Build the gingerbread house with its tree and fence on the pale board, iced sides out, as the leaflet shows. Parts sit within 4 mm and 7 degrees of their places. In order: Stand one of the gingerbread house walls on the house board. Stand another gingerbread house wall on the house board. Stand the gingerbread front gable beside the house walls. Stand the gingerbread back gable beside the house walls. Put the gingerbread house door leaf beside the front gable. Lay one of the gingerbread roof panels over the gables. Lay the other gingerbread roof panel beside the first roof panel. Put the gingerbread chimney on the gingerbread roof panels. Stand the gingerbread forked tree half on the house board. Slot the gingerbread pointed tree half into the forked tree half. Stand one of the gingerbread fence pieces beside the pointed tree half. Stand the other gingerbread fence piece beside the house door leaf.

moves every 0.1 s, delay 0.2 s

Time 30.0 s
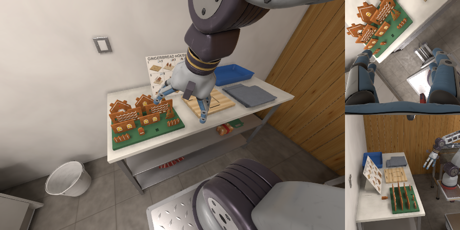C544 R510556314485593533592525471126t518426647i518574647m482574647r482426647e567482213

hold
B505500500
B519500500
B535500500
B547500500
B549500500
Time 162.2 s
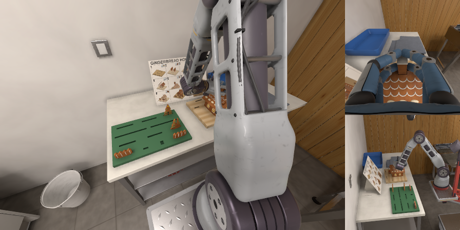C544 R579586393589527538540497408000t519491645i518506645m482516646r482483646e530488321

Rm500505501r500495501
Rr500498500
Ri500501500
hold
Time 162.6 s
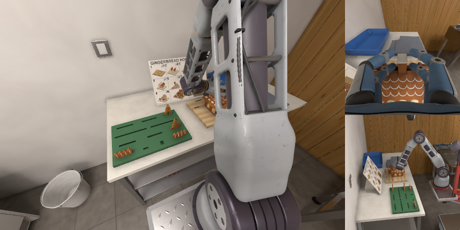C544 R579586393589527538540497408032t519476647i518524647m482524647r482476647e530488321

hold
R493495497t500503500i500497500m500497500r500503500
R486490494499499500500t500504499i500495499m500495499r500504499
R481486491497496501500t500501500i500498500m500499500r500501500
R482486490494492503500t500501500i500498500m500499500r500501500
R482487490492487504500t500504499i500494498m500494498r500505499
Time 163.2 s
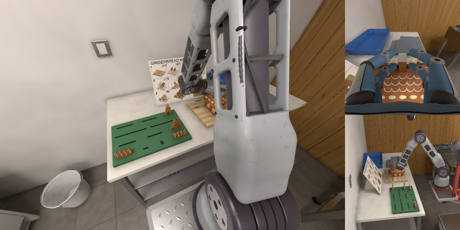C544 R575584391588527538541496409027t519478646i518521646m482521646r482478646e529486319

R483491490490485505500t500501500i500501500m500499500r500500501
R483496489489484504500i500502500
R484498489488483504500i500503501m500503501r500498501
R485500490488483503500
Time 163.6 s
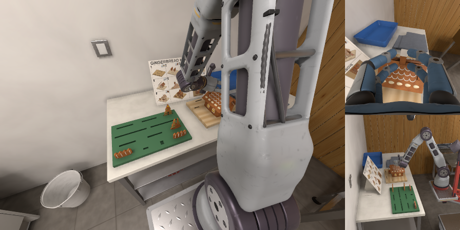C544 R568580387579537549556489418023t519480646i518519646m482519646r482480646e529479306

R485501491489483503500
R485503491489483503500
R486502490489483502500
R487503491489483502500
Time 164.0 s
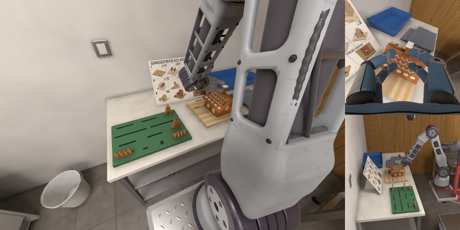C544 R561580384564549559574480436026t519479646i518521647m482521646r482479647e532473293

R487503491490483501500
R488504491490483501500
R487504491490482501500
R488504492490482501500
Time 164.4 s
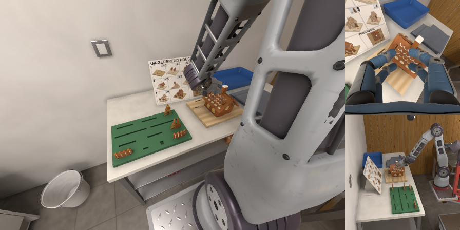C544 R555582380548559565587474459026t519479646i518521647m482521646r482479647e535470283

R488504492491481500500
R488504492492481500500
R488504492492481500500
R488505492492482500500
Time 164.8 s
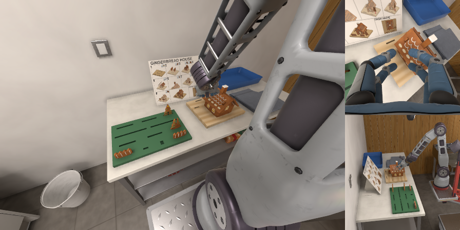C544 R549584377531568566595471487026t519479646i518521647m482521646r482479647e537468275

R488505492492481500500
R488505492493481500500
R489505493493481500500
R489505493493481500500
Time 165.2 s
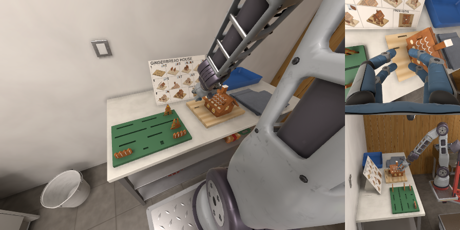C544 R544586374513576564595471515026t519479646i518521647m482521646r482479647e539468271

R489505493493481500500
R488505493494481500500
R488505493495480500500
R489505493495480501500
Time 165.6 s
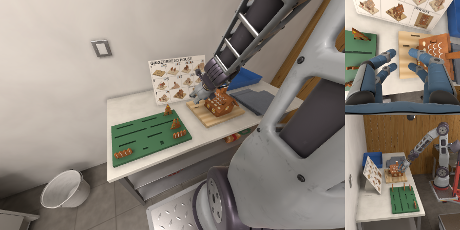C544 R539588371497581558587474542026t519479646i518521647m482521646r482479647e540468269

R489505493495480501500
R489506493495480501500
R489506493495480502500
R489506494495481503500
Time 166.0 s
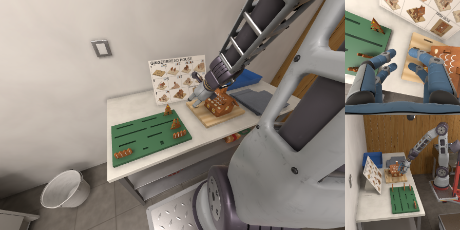C544 R533590368481585549572478566026t519479646i518521647m482521646r482479647e540468271

R489505494496481503500
R489506494496480503500
R489506493496480503500
R488506494496480504500
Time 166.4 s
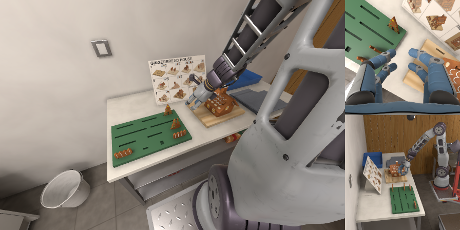C544 R528592365466587537552485584026t519479646i518521647m482521646r482479647e541469276

R488506494497481505500
R489506494497481505500
R488506493497481505500
R488506494496480506500
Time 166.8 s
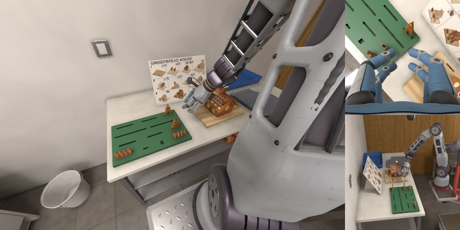C544 R523595362453586521528491596026t519479646i518521647m482521646r482479647e543470284

R488507494496481507500
R488507494497481507500
R487506493497481507500
R487507493497481507500
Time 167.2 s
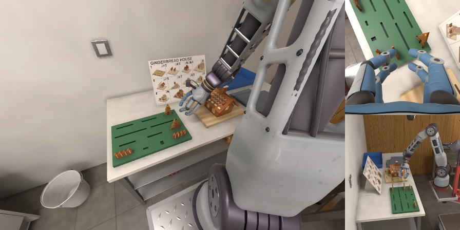C544 R518597358442582503502497600026t519479646i518521647m482521646r482479647e545473294

R487507493496482508500
R485507493496482508500
R486506493497483507500
R491504495498489505500
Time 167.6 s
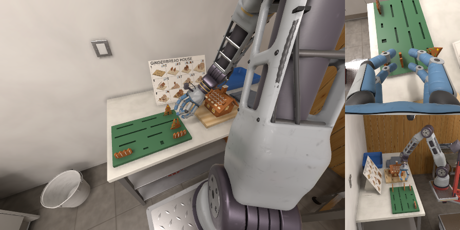C544 R512600355436575484476500597026t519479646i518521647m482521646r482479647e545478305

hold
hold
R500500500500500500500
hold
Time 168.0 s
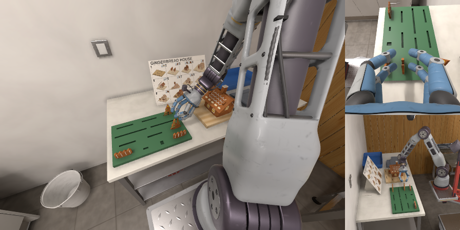C544 R509601353434571474463501593026t519479646i518521647m482521646r482479647e544481312

R499501500
R499503501
R499509501
R500519501
R500526500
R501528500
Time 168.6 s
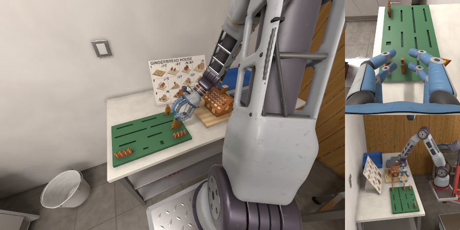C544 R509603353434571473463501593026t519479646i518521647m482521646r482479647e544482313

R500528500
R500528500
R500524500
R501516499
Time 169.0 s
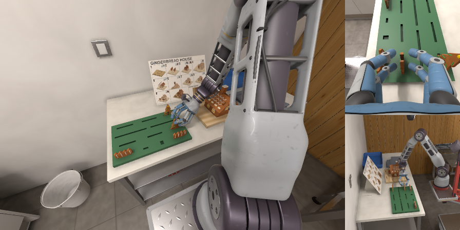C544 R509615353434571473463501593026t519479646i518521647m482521646r482479647e545487321

R500508500
R500503500
hold
hold
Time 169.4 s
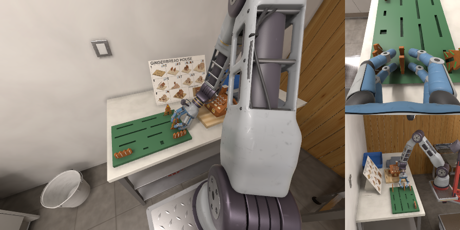C544 R509621353434571473463501593026t519479646i518521647m482521646r482479647e546492327

hold
Rt500503500i500497500m500497500r500504500
Rt500505500i500495500m500495500r500506500
Ri500495500
Rt500505500i500495500m500495500r500506500
Rt500505500i500495500m500495500r500506500
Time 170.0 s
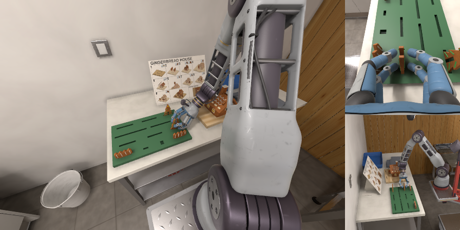C544 R509621353434571474463501593019t519483646i518518647m482518646r482483647e546492327

Rt500505500i500495500m500495500r500506500
Rt500505500i500495500m500495500r500506500
Rt500505500i500495500m500495500r500506500
Rt500502500i500499500m500495500r500501499
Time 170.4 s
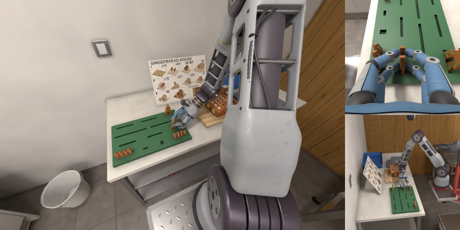C544 R509621353434571474463501593008t519489646i518512647m482512647r482489647e546492327

Rt500502499i500495498m500495498r500506497
Rt500506497i500489495m500491496r500511495
Rt500509495i500485493m500487493r500516493
Ri500487494
